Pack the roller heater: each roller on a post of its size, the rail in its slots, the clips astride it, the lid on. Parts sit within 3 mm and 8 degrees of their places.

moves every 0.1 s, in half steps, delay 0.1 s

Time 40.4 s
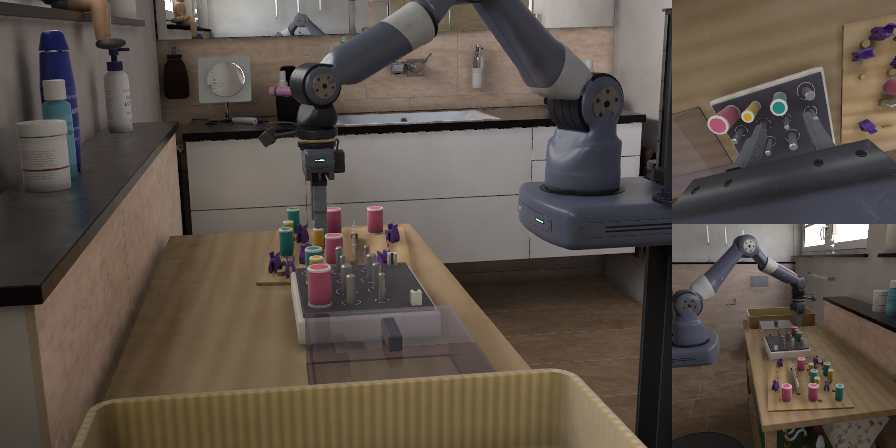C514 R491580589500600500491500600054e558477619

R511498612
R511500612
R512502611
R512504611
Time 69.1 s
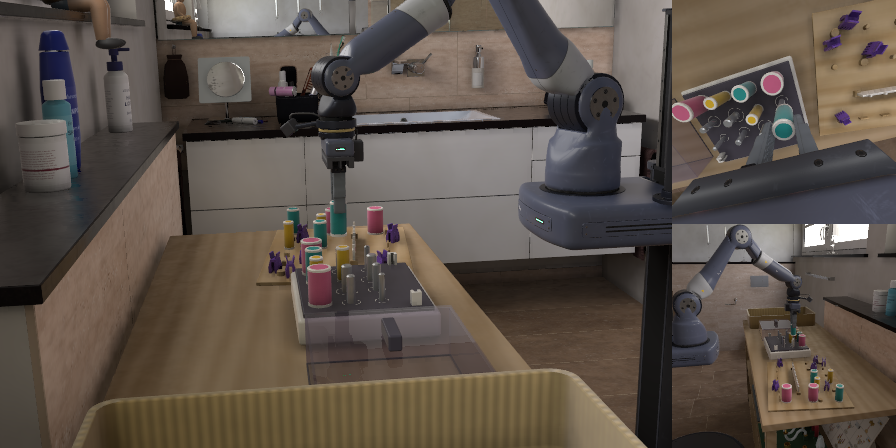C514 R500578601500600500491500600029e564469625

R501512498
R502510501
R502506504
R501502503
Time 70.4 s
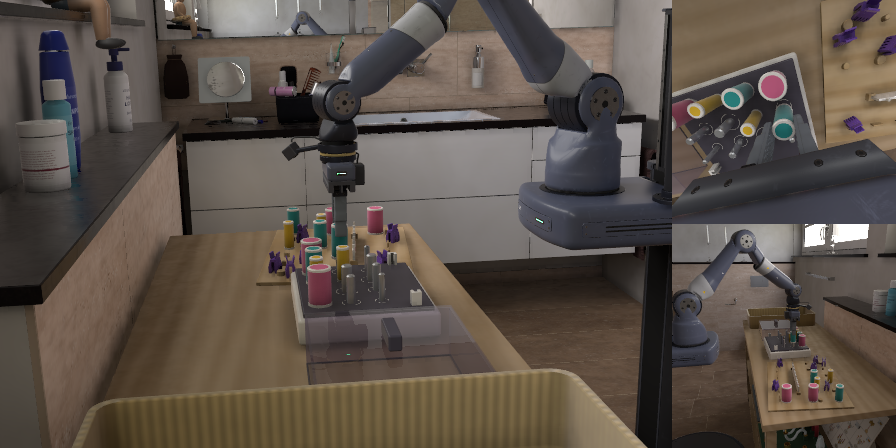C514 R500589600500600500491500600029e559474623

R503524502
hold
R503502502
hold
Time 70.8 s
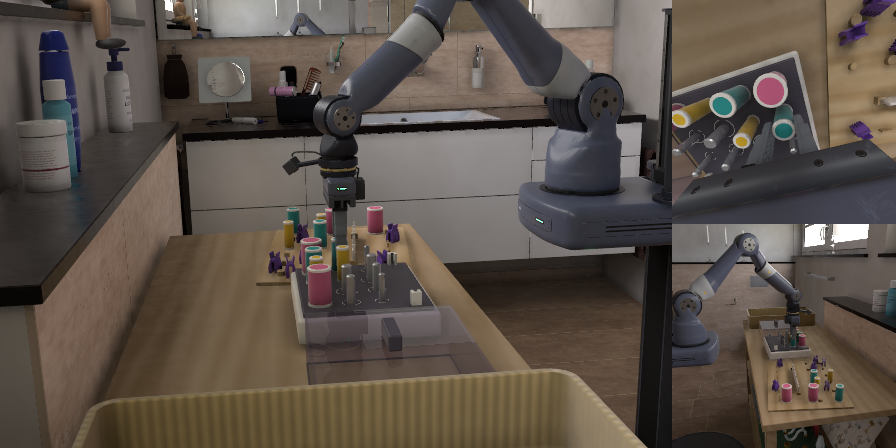C514 R500594600499600500491500600029e557477622

hold
R504500500500500500510
R504500500500500500509
hold
hold
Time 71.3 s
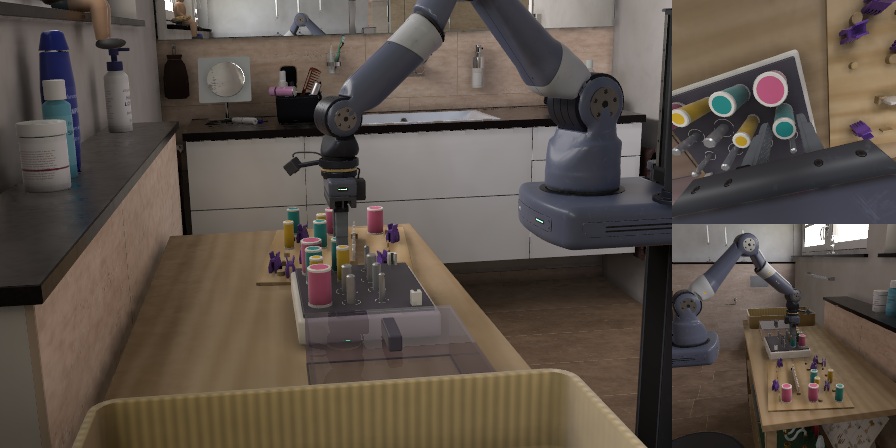C514 R500595600500600500491500600038e557477622

R501498503
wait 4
R502480501
R501458503
R501436510
R499426525500500500508
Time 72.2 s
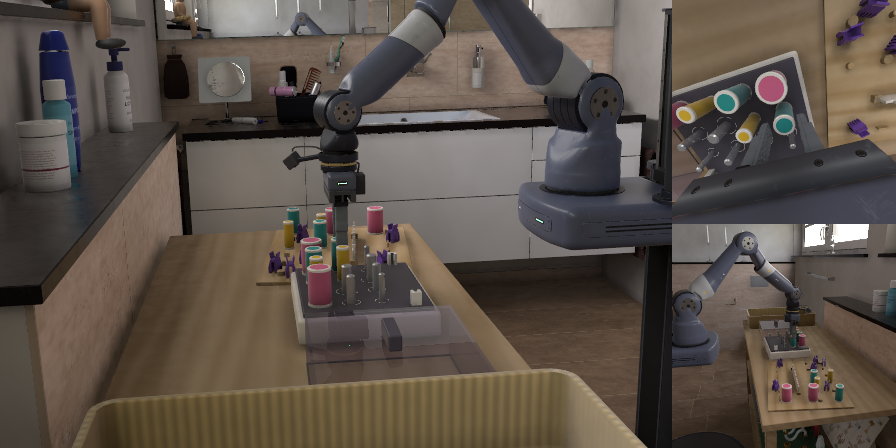C514 R500591600500600500491500600038e559475623

R493446557
R489472587
R489490603
R489494606
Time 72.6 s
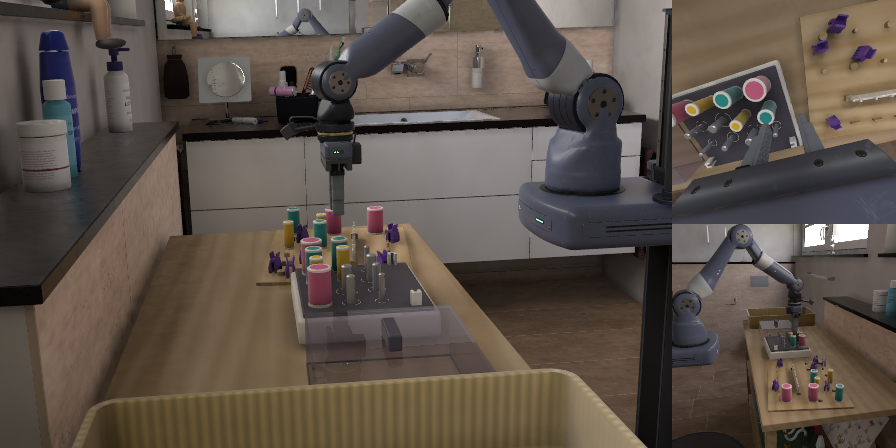C514 R498580611500600500491500600038e563469630

R489498606
R489500606
R488500605
R489500603
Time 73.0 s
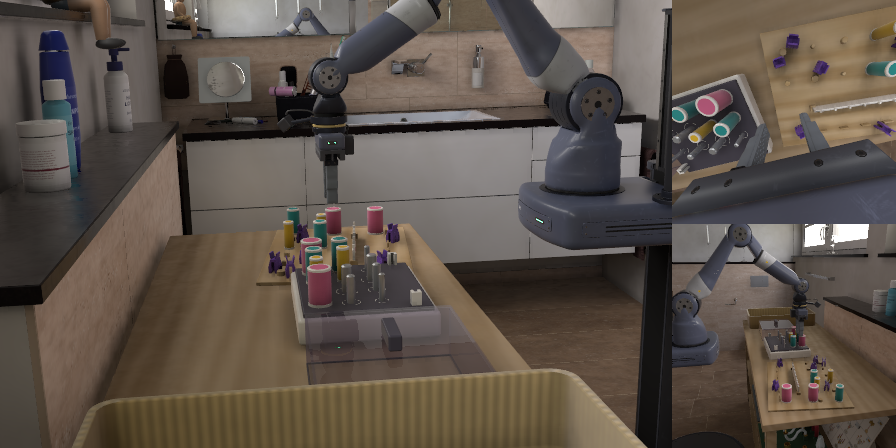C514 R496579634500600500491500600046e562468641

R489502603
R489504603
R488510605
R489516603
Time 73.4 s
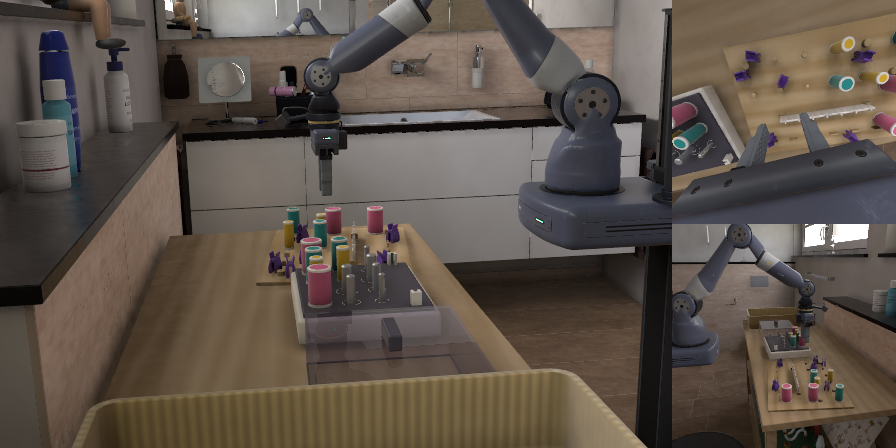C514 R493580657500600500491500600046e560469652

R490526601
R490536593
R492550575
R495554551
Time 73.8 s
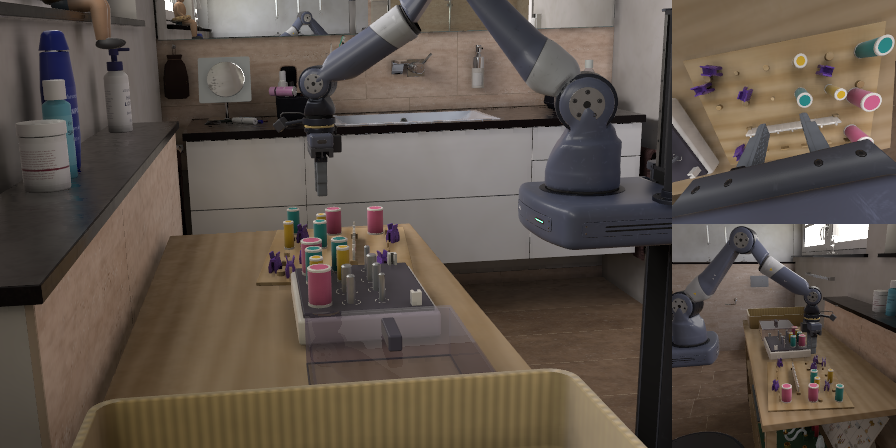C514 R490586678500600499491500600046e556475663

R498546529
R500532512
R501520503
R500512500
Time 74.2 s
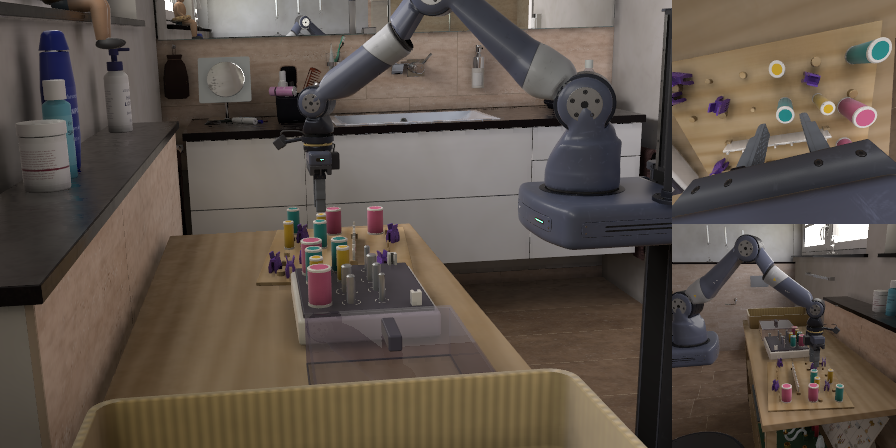C514 R489596686500600500491500600046e551482668

R503510499
R503510499
R503506499
hold
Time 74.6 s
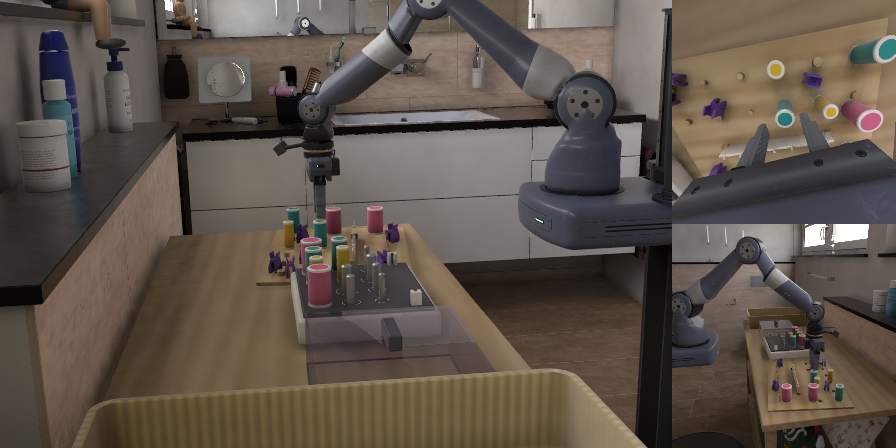C514 R489599686500600500491500600046e550484668

hold
hold
R502502501
R501508503
R498510503
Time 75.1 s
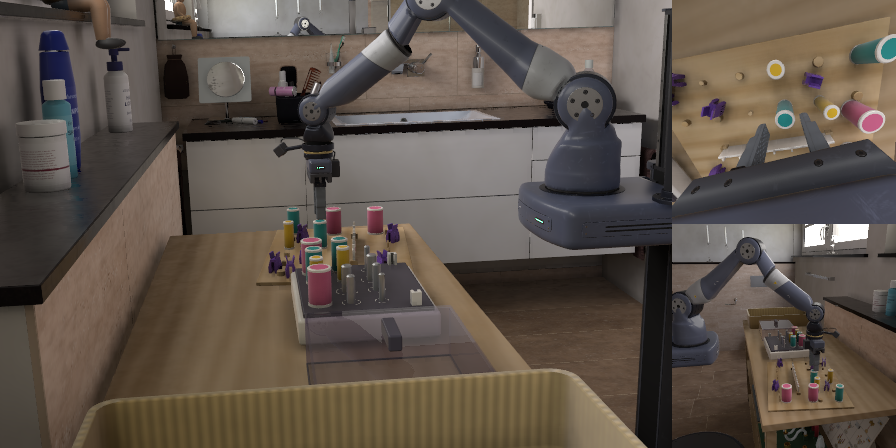C514 R489599686500600500491500600046e550484668

R499510502
R503510499
R503510499
R503510499
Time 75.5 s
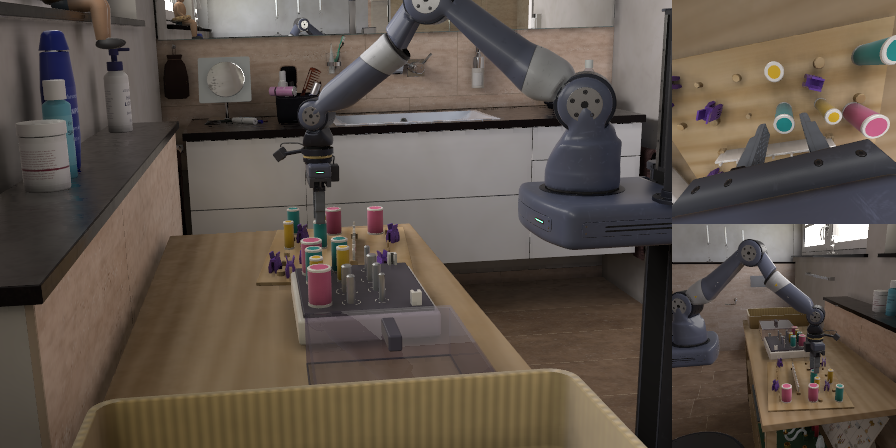C514 R488602686499600500491500600046e549486668

R502510501
R502510501
R502510501
R503510499
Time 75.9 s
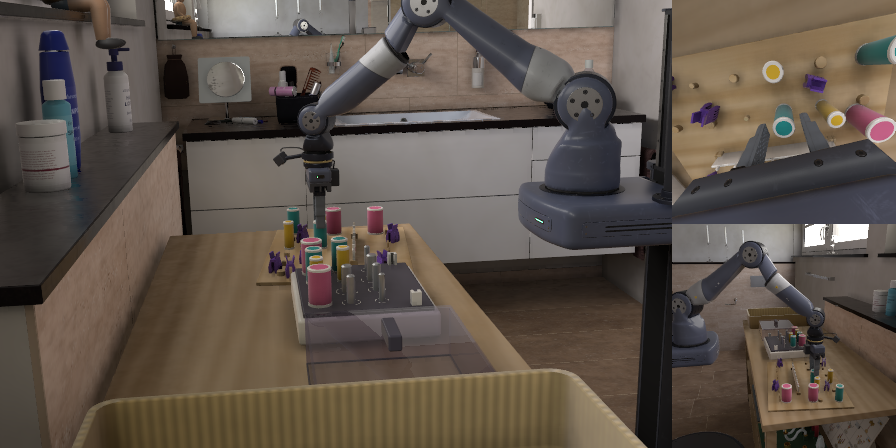C514 R488605686500600500491500600046e548487669

R503506499
hold
R503498499500500500478
hold
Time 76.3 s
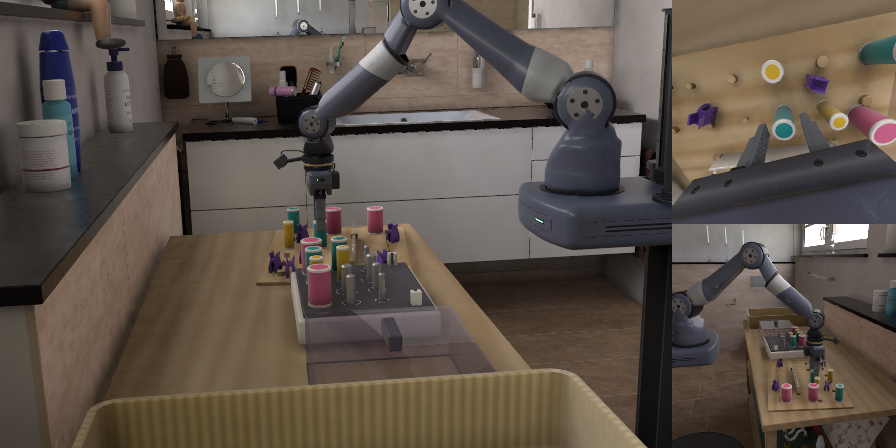C514 R489606686499600500491500600046e547488669

R500498500
hold
hold
hold
R503480499500500500494
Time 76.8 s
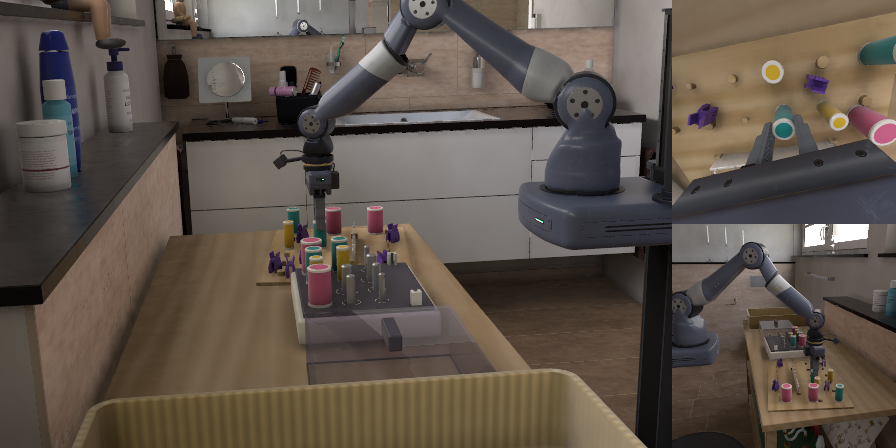C514 R488606686500600500491500600029e547488669

R502456497
R503430488
R505414473
R509412451
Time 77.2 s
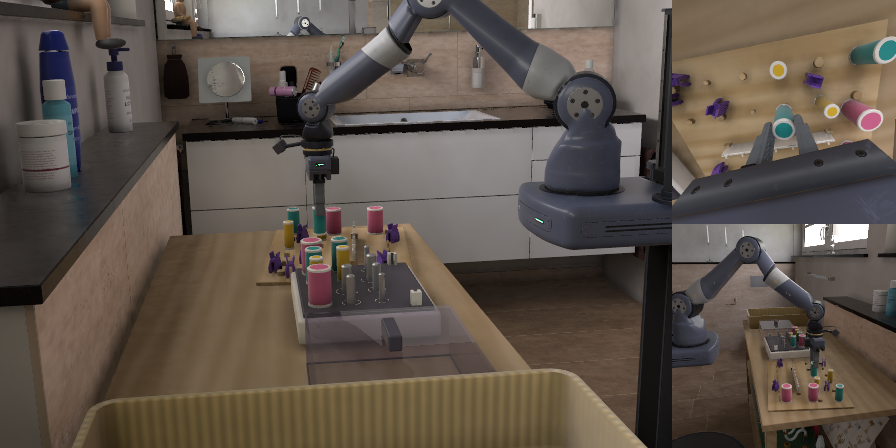C514 R489595685500600500491500600029e551483667

R509422431
R511438413
R513454402
R513468398
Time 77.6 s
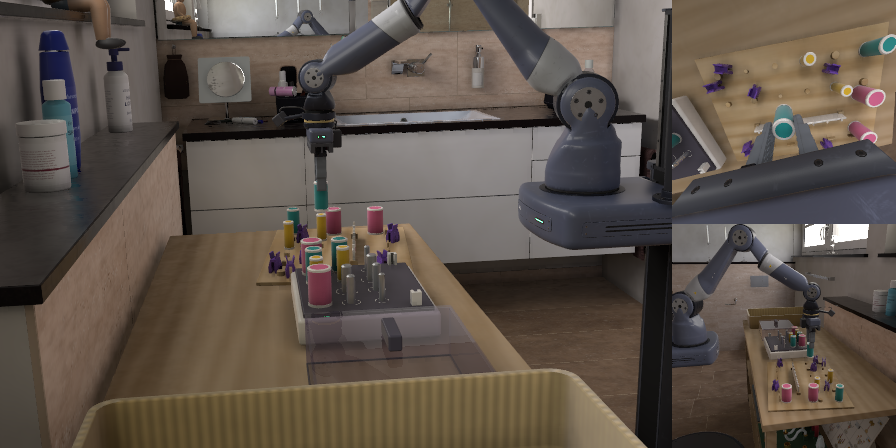C514 R490580668500600500491500600029e558472658

R514478396
R515488394
R514494393
R512496395
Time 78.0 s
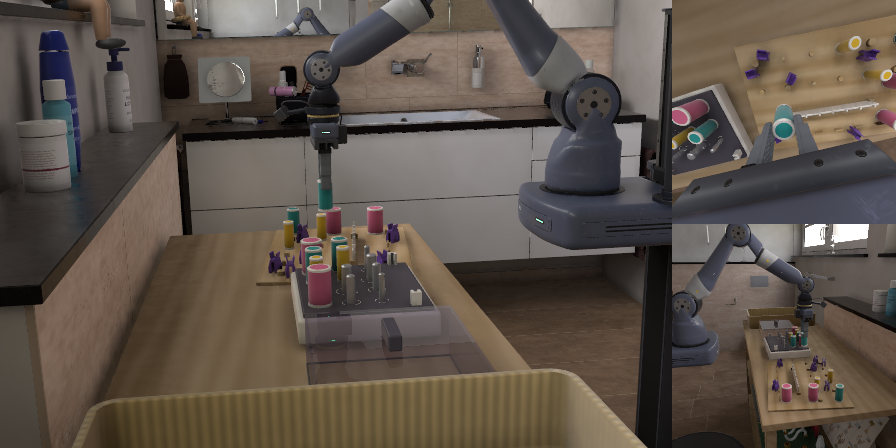C514 R493576646500600500491500600029e562467647

R514496393
R514498393
R514500393
R514500393
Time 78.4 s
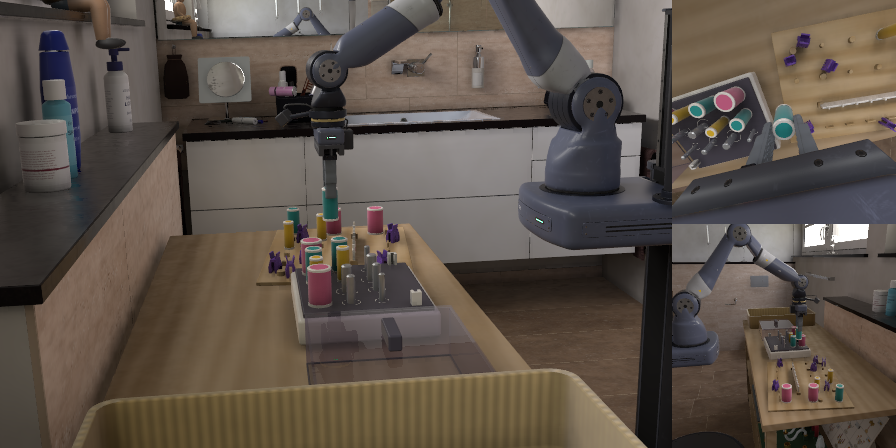C514 R496576622500600500491500600029e563467637

R514498396
R514498396
R514498393
R514500393
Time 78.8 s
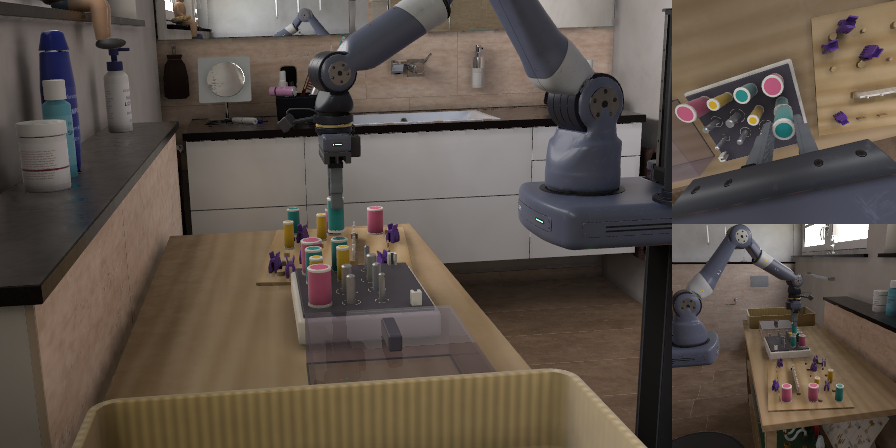C514 R499576599500600501491499600029e564469626

R512500395
R512500395
R514500396
R514502401
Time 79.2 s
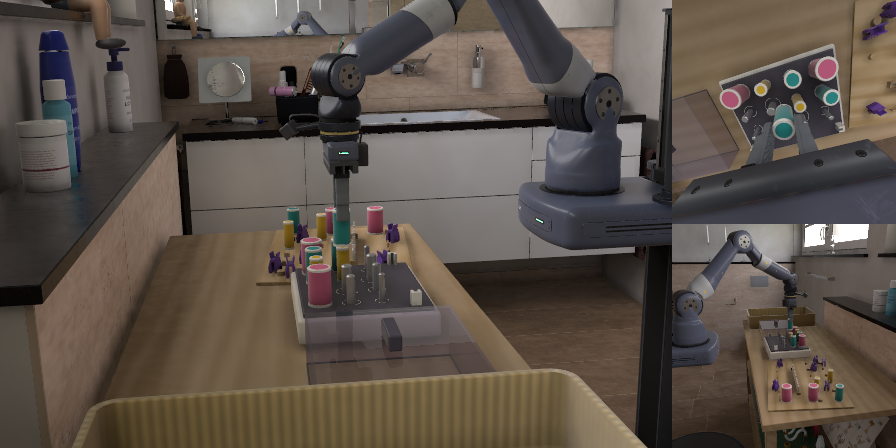C514 R501576575500600501491499600029e564473614

R512504416
R508506437
R504506463
R503508483
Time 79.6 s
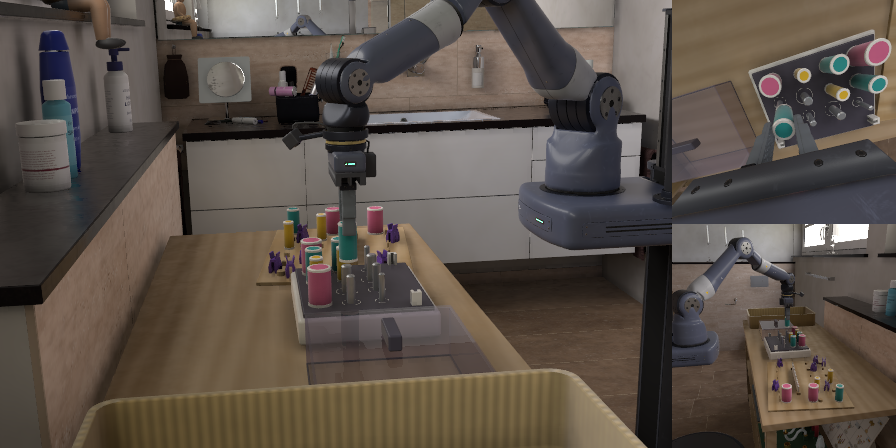C514 R503578558500600501491499600029e564479604

R503510495
R502512501
R501510503
R501506503
